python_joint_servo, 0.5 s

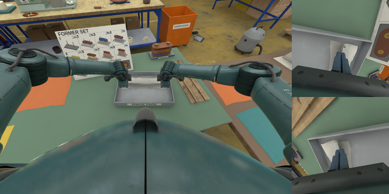R joints 71 21 -100 72 -125 57 -25, 593 -111 878, 41 -1 -91, -91 -1 -41, 2. L joints 80 21 -115 73 -117 48 -20, 594 127 878, 41 0 -91, 91 1 41, 2. Torso joints 504. Base. Head 0 55. Camera 101 0 1420, 57 0 -82, 0 -100 0
right.servo_j([1.247, 0.370, -1.754, 1.248, -2.189, 0.990, -0.438])
right.gripper.move(0.002)
left.servo_j([1.396, 0.372, -2.010, 1.269, -2.044, 0.837, -0.352])
left.gripper.move(0.002)
torso.move(0.504)
base.move(0.000, 0.000, 0.000)
head.move(-0.002, 0.962)

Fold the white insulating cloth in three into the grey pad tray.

right.servo_j([1.227, 0.376, -1.764, 1.263, -2.218, 0.979, -0.409])
right.gripper.move(0.003)
left.servo_j([1.377, 0.374, -2.019, 1.281, -2.078, 0.827, -0.319])
left.gripper.move(0.003)
head.move(0.000, 0.961)
